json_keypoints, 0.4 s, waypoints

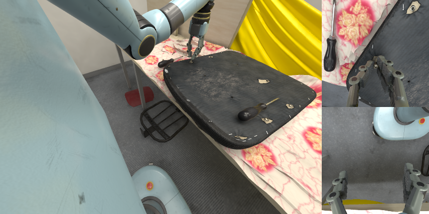R 217 -241 744, 0 0 -100, 0 100 0, 104. L 546 425 842, 0 0 -100, 36 -93 0, 9. Camera 116 63 1104, 34 52 -78, 83 -55 0
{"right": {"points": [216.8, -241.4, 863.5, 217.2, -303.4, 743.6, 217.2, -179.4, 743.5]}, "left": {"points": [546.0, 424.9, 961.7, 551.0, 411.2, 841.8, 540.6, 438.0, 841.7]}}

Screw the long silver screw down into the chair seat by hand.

{"right": {"points": [216.7, -241.6, 863.5, 217.0, -303.6, 743.5, 217.1, -179.6, 743.5]}, "left": {"points": [546.0, 424.3, 961.9, 561.9, 414.2, 841.9, 530.2, 433.5, 841.9]}}
